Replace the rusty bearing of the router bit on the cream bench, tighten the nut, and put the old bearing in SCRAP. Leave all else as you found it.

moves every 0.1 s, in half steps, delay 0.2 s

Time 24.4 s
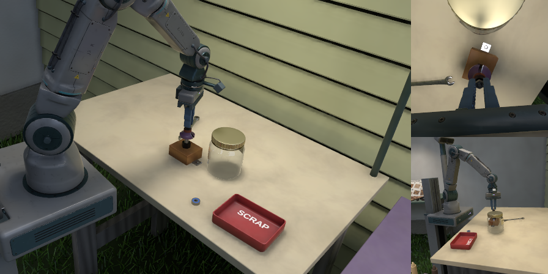C531 R504664528500600500491500400012e455551478

R498500499500414500500
R498500499500458500500
hold
hold
R498500499500502500510
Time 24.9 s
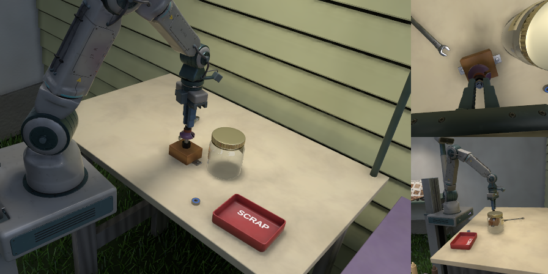C531 R504664528500600500558500419012e458552475

R498500499500502500509
hold
hold
R502500501500508500500
R500500500500546500500
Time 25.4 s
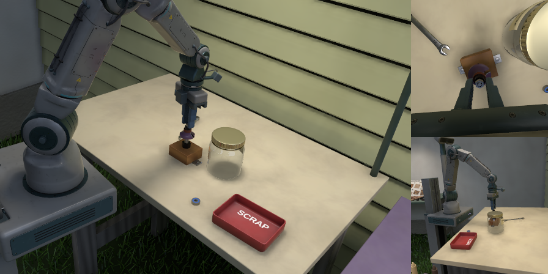C531 R503664528500600500558500418021e457552475

R500500500500588500500
R500498500500608500500
R500498500500610500500
R500500500500610500500
R500500500500610500500
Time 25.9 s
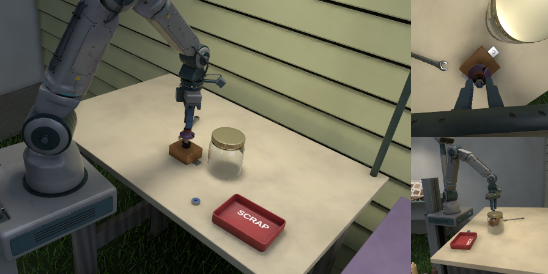C531 R503664528500600500496500400021e454551479

R500500500500612500500
R500500500502612501500
R500500500500610500500
R500500500499610502500
R500500500499610502500
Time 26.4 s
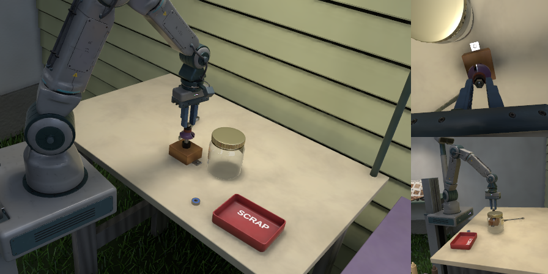C531 R503664528500600500411500454021e451550483

R503500499500610500500
R500498500500612500500
R500500500500612500500
R500500500500610500500
R500500500499610502500
